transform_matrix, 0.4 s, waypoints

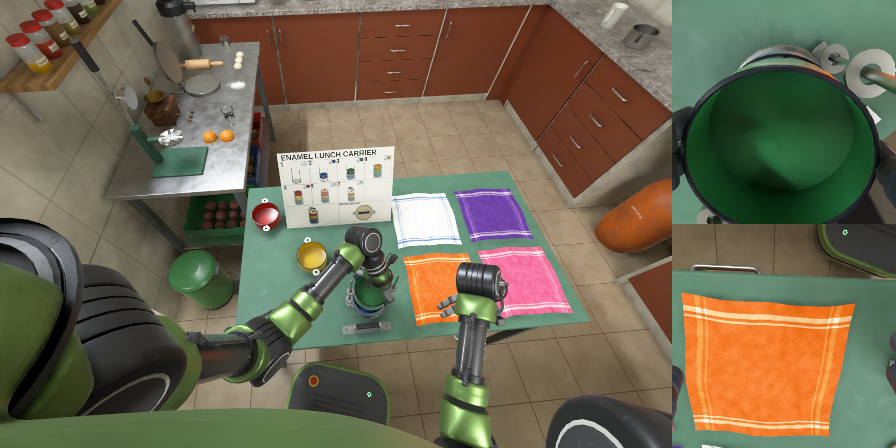R 399 -301 1002, -1 0 -100, -42 91 0, 126, tips 0 -75 146, 12 74 147, -12 74 147. L 410 -39 936, 0 0 -100, -59 -80 0, 102, tips 0 59 146, 12 -59 147, -12 -61 147. Base. Camera 100 13 1792, 52 11 -85, 21 -98 0
right matrix: -0.907 -0.422 -0.008 0.399 -0.422 0.907 0.002 -0.301 0.006 0.005 -1.000 1.002; gripper: 0.126; thumb: 0.000 -0.075 0.146; index: 0.012 0.074 0.147; middle: -0.012 0.074 0.147
left matrix: 0.804 -0.594 -0.005 0.410 -0.594 -0.804 0.005 -0.039 -0.007 -0.001 -1.000 0.936; gripper: 0.102; thumb: 0.000 0.059 0.146; index: 0.012 -0.059 0.147; middle: -0.012 -0.061 0.147
base: 0.000 0.000 0.000

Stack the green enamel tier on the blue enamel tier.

right matrix: -0.907 -0.422 -0.008 0.398 -0.422 0.907 0.001 -0.301 0.007 0.004 -1.000 1.002
left matrix: 0.809 -0.587 -0.001 0.410 -0.587 -0.809 0.003 -0.039 -0.003 -0.001 -1.000 0.912; gripper: 0.087; thumb: 0.000 0.034 0.146; index: 0.012 -0.039 0.148; middle: -0.012 -0.037 0.148
